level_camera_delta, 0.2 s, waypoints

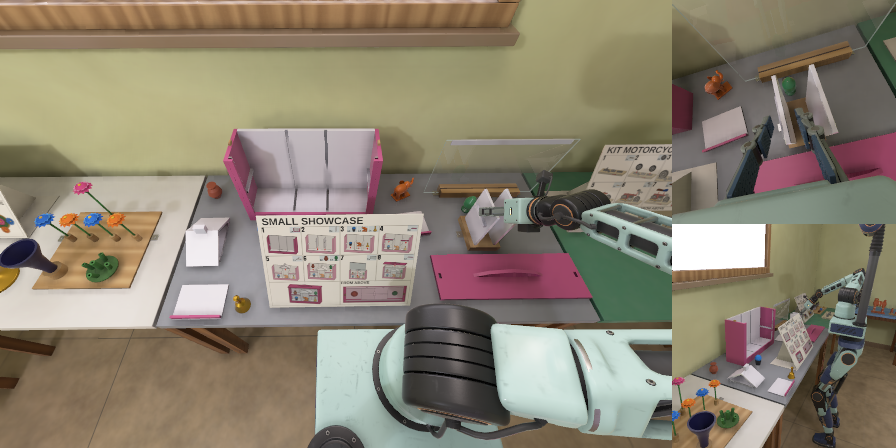R 466 640 472, 0 81 58, 100 -1 1, 40. Base. Camera 811, 0 83 56, 100 0 0

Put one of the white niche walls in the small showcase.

R500508503500500500500 B500500500
